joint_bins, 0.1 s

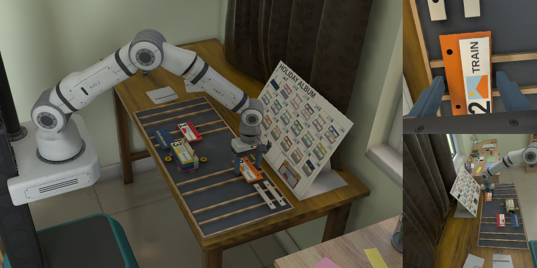R joints 29 49 79 0 52 -118, 619 -310 29, 0 0 -100, -100 1 0, 67. Torso joints 396. Camera -32 -1389 1112, 32 73 -60, 92 -40 1

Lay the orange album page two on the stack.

128 128 128 128 128 128 98 128
